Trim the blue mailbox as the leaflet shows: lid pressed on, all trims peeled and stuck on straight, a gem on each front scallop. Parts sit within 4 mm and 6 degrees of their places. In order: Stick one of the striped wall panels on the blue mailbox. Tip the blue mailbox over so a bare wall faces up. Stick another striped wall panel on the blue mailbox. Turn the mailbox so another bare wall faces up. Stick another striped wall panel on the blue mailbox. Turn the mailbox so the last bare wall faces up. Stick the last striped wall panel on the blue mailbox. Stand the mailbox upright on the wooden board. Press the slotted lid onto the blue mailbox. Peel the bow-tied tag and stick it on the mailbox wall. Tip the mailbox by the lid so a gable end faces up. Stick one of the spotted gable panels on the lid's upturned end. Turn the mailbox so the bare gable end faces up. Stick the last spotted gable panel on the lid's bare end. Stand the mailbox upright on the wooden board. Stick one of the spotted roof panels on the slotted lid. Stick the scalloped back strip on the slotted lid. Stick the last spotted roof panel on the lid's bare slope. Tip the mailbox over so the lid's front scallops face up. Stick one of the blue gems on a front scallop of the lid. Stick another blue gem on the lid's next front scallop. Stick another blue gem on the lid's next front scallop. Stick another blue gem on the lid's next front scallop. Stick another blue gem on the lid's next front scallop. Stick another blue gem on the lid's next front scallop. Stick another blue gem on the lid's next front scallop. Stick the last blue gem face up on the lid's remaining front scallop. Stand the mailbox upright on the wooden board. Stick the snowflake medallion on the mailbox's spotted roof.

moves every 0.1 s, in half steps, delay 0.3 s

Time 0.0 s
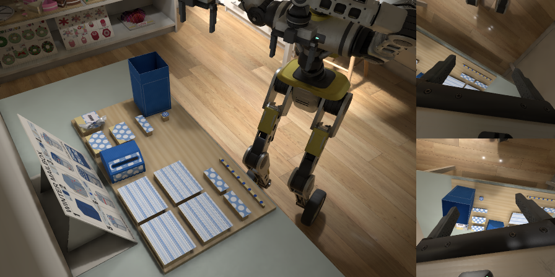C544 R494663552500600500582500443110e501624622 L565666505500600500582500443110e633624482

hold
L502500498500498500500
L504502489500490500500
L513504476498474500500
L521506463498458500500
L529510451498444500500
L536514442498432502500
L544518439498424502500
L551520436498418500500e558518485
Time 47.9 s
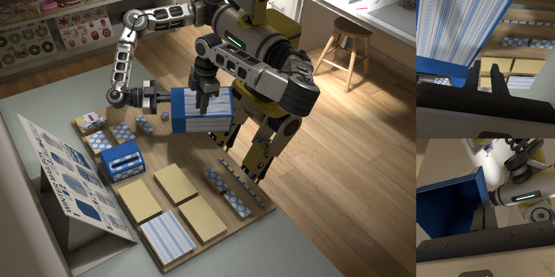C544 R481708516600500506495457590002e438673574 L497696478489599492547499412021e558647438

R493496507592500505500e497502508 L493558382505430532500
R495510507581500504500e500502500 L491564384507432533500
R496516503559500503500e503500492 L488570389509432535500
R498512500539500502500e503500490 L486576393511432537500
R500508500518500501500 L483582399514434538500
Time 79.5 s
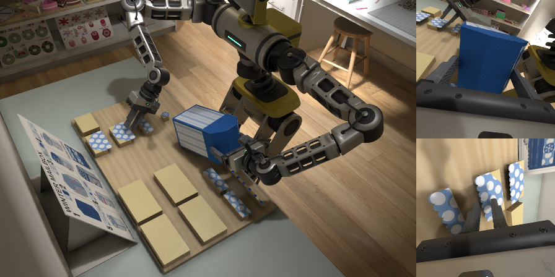C544 R432743512449579466434438456022e435664588 L518722473450529581584494554100e608673443

R495506497500500500478
R498504498
hold
hold
hold
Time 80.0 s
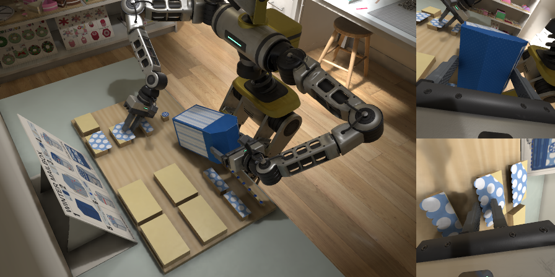C544 R431746511449579466434439456013e435666587 L518722473450529581584494554100e608673444

R500502502
R500496502
R498486500
R496474499
R493460493501498496500
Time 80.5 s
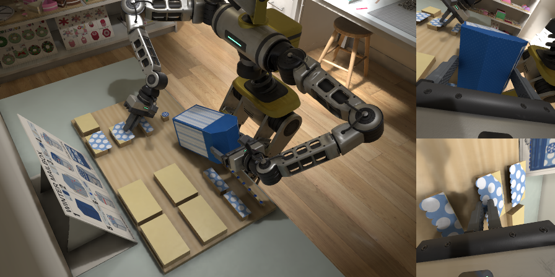C544 R430745511448578465435437457009e435666587 L518722473450529581584494554100e608673444

R494446489503492495500
R510430484503480493500e507446519
R530418481504466489500
R555410476504448487500
R581410472502436488500
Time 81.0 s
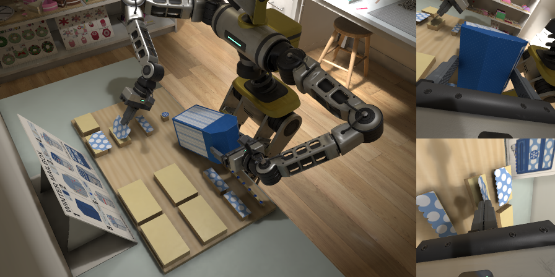C544 R429736509449579465436438455000e435660589 L518722473450529582584494554100e608673443

R601418469498430488500
R612428465494426489500
R620438464489426492500
R626444463485428492500
R630452465481428493500e497514476
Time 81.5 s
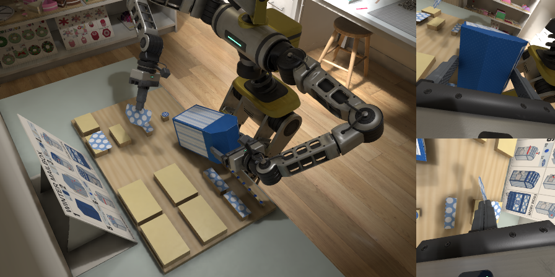C544 R446713502479583449459445427000e438646597 L518722473450529581584494554100e608673443

R630458463475430494500e495524466
R632468462469432494500
R632476462465434495500
R622488464465442495500
R608498468467450497500
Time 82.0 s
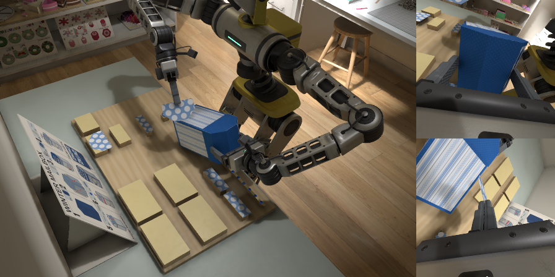C544 R483698492528572436511432428000e438648593 L518722473450529581584494554100e608673444

R581508474473464498500
R554514482481476497500
R527516490490488497500
R510512497496496499539
R502508500500500500500
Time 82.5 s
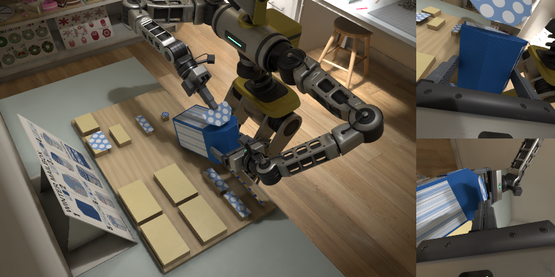C544 R511696483558553438535415460000e437663577 L518722473450529581584494554100e609673444

hold
hold
hold
R500504500505500505500
R502508498512500512500e511462480
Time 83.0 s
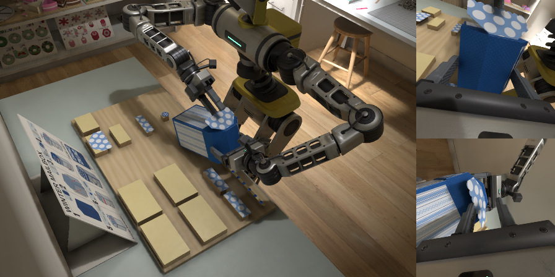C544 R513699482561551439536414464039e438668575 L518722473450529581584494554100e609673444

R502514498524500523500
R502518498533500532500
R502520498538500539500
R502520498541500543500
R500518500540502541500
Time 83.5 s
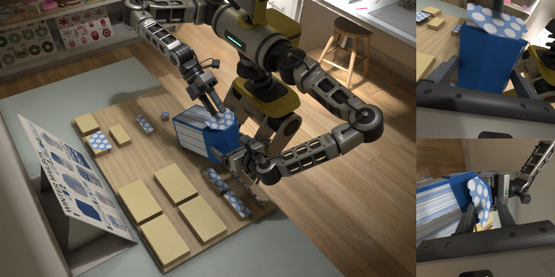C544 R513701482554565446546424454039e440661571 L518722473450529581584494554100e609673444

R498514502536502535500
R498510502526500526500
R500506500517500518500
R500504500509500509500
hold
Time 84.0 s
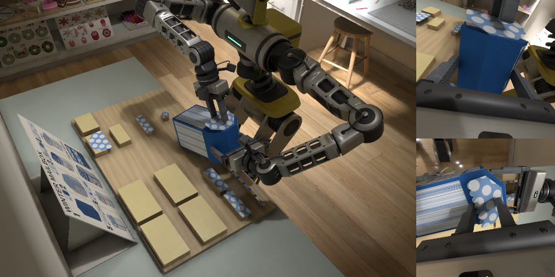C544 R513706482525593474565464433039e455645554 L518722473450529581584494554100e608673444

hold
hold
R500502502
R500504502
R502508502
R502510502
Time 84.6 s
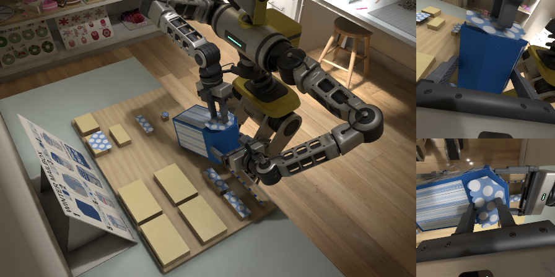C544 R513706482520596480567472432039e460643550 L518722473450529581584494554100e608673444

R504512499
R502514498
R504512497
R502510500
R502506500
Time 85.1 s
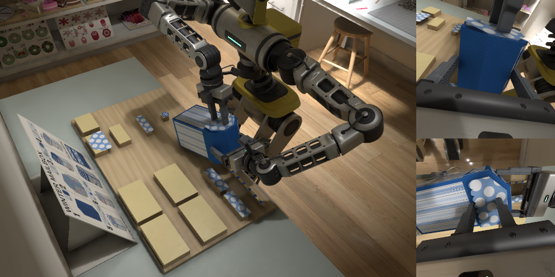C544 R514708482520596480567472432040e459644550 L518722473450529581584494554100e608673444

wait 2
R496498503
R491490505500504502500
R470480513501514504500
R445476522501526506482e483466539
R413484529501540508500e474460556 L500494500
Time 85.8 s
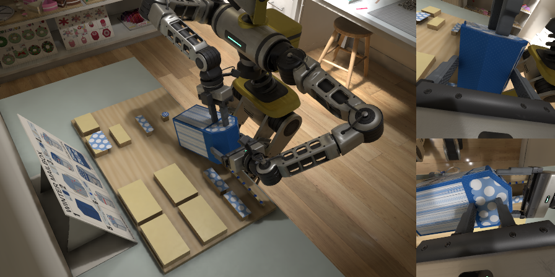C544 R514709482520596480567471432039e459645550 L518722473450529581584494554100e608673444

R390496534499552508500e471464565 L498486502498500498500
R378510536497560510500 L493470507491500491500
R374522537496562511500 L486454514484502484500
R374530535493564509500 L474440526474502474500
R373538533489564510500 L463432538467500466500
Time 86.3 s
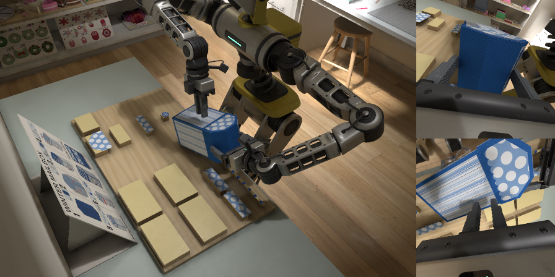C544 R496706488508597476546475415021e454637562 L518720473450530581584494554100e609673444

R377542528485562508500 L452432547462500461500
R380546524485558508500e489506522 L447438552460498459500e381494447
R384550521483556507500e487512520 L440448557457496458500e341472449
R389550516479556507500e482524515 L436458560458496460500e313448465
R393556514477554505500e468552515 L433470566460496459500e301436495
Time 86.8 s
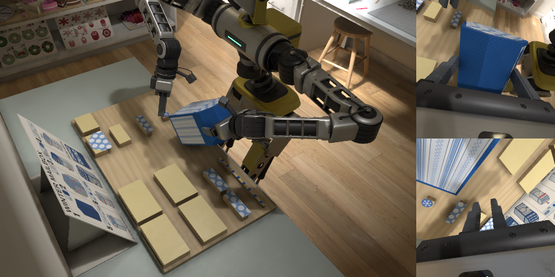C544 R465713497486595471499470405021e448634576 L512707480461558572583488555100e602673440

R396560505475554506500e460580516 L434482570462496459500e300426527
R401564502475552506500e462590514 L435494568464486461500
R409562497475548506500 L443504563468474464500
R426552495477540505500 L455508549477456469500
R448538493482528505500 L468508529487438478500
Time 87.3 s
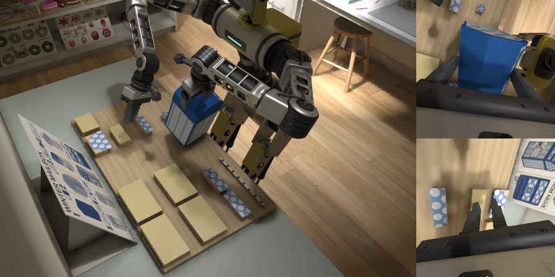C544 R432729501462586467451451428021e441645581 L493695499493592538574479564100e554659435

R471522494490516501500 L482504513494420487500
L494502501499404494500
R500502498 L502500498500394500500e539468492
L506500497500390500500
L504498499500388500500
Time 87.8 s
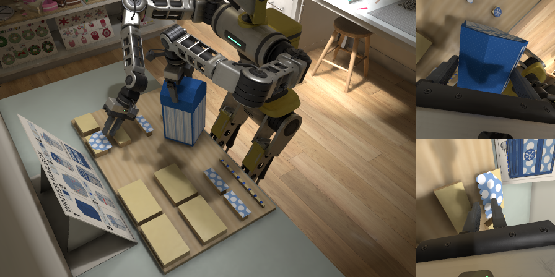C544 R415741501449579466434439456021e437660581 L482696509506598521530478593100e531648448

L502498502502388500500
L501500504502388500500
L501500504500388498500e505440536
L499498504500388498500
L496498503502390500500
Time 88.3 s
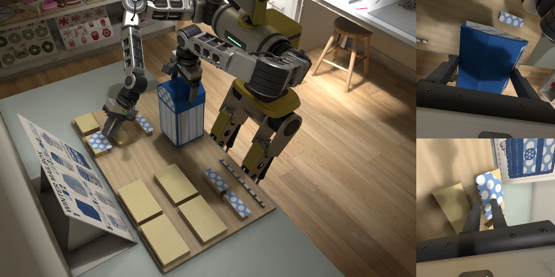C544 R415742501449579466434439456021e437661581 L483696509487598518444478580100e540638447

R500500500 L501496494508398501500
L509492478517412504500
L522490460528428510500
L538492442539446517500e621520440
L547498434544466522500e652538437
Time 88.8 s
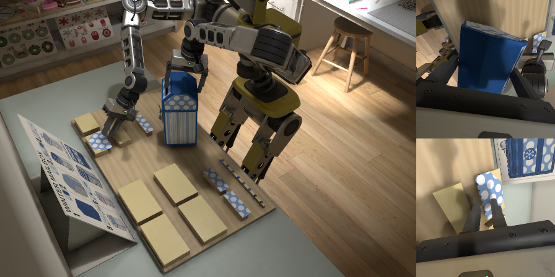C544 R414742501449579466434439456021e437661581 L483696509478598499404478484100e541624457

L548506440542484524500e654574435
L544512445538492525500e645614440
L542522443538496527500e642642461
L542530443539498529500
L541538446541500528500
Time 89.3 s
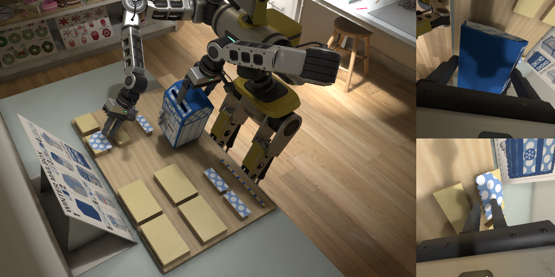C544 R415741501449579466434439456021e437661581 L492695495460590520424480438100e572633444

L539550448545502530500
L539562446547500533500e596602559
L534568455543500532500e564552547
L525568464536500527500e527512520
L513556476525498521500e498494498
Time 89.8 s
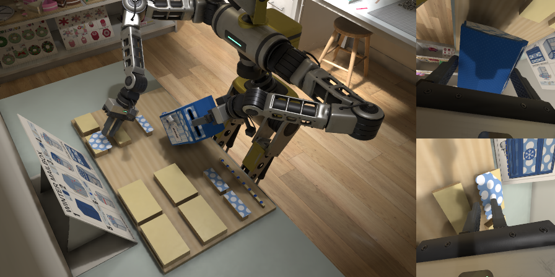C544 R415741501449579466434439456021e437661581 L503704480440562550429487431100e608672443

L508542487516498514500e488488490
L503524495507500507500
L500510498
L500502500
hold
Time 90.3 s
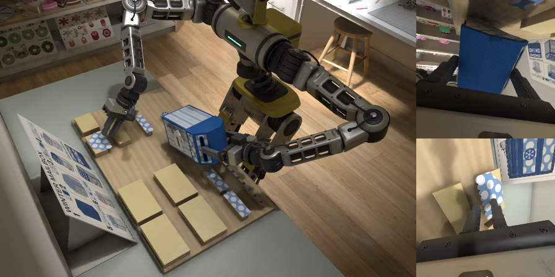C544 R414741501449579466434439456021e437661581 L509719472429531563432494427100e615678448

hold
hold
R498502498
R495506497
R493510495
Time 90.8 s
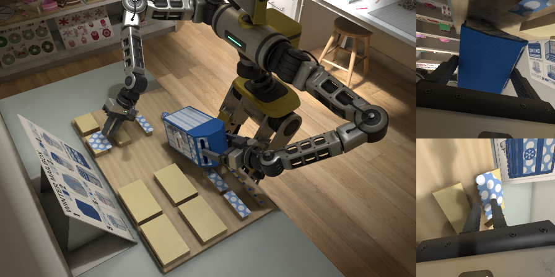C544 R415741501449579466434439456021e437661581 L509722472428529564432494427100e614677448

R493514493
R491516493
R489516494
R491512495
R495508497498500500479
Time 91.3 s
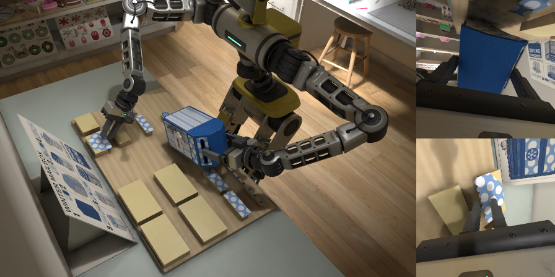C544 R413743500449579466434439456021e437662579 L509722472428529564432494427100e614677448

hold
hold
L498500500502500502500
hold
R498496500
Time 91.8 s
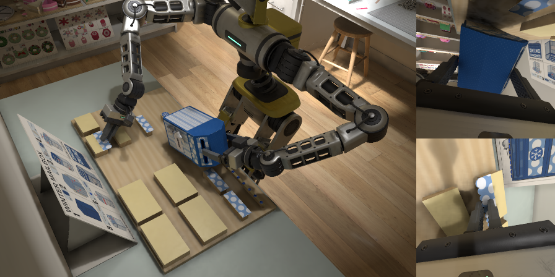C544 R412746499449579466434438457011e437665578 L509722472428529564432494427100e614677448

R498492500
R496480499
R493464497
R497454494502498498500
R501450490503492495500
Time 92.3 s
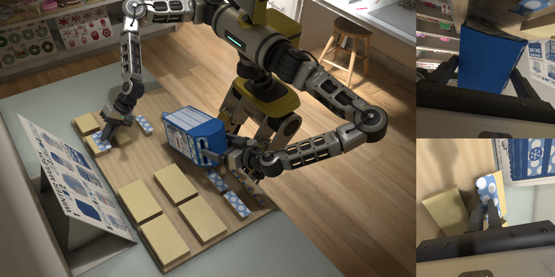C544 R412746499449579466434438457010e437665579 L509722472428528564432494427100e614677447

R520436485503480493500e506454511
R546428483503468492500
R576424481501454490500
R602426481499442490500
R616432481495436491500
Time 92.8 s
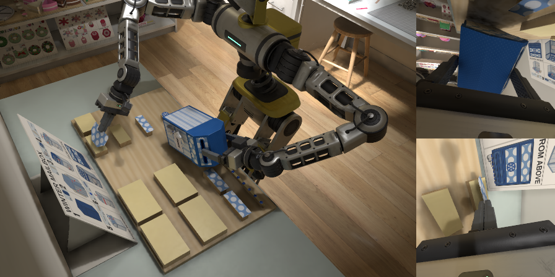C544 R413730495454580461438440450000e437656581 L509722472428528564432494427100e614677447

R624436480493434493500
R628442479489436494500
R630444479485436494500e500496512
R632450479479436497500e499504504
R634452478476436500500
